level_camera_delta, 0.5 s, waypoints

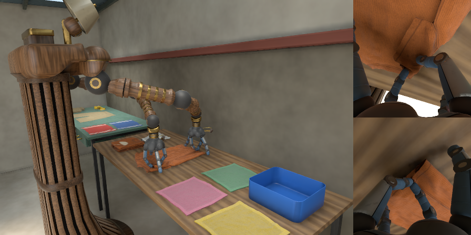R 128 620 1664, 0 100 0, -78 0 -63, 0, tips 0 -11 176, 116 0 177, 2 4 171, -125 0 174. L -158 613 1399, 0 100 0, 96 0 29, 34, tips 0 27 179, 146 0 157, 0 -27 179, -146 0 158. Base. Camera 649, -1 22 98, 100 4 0

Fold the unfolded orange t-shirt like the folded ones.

R500500500500500500500t500514490i500500500m498486490r495500496 L498480505500500500501t500501500i500500500m500499500r500500500
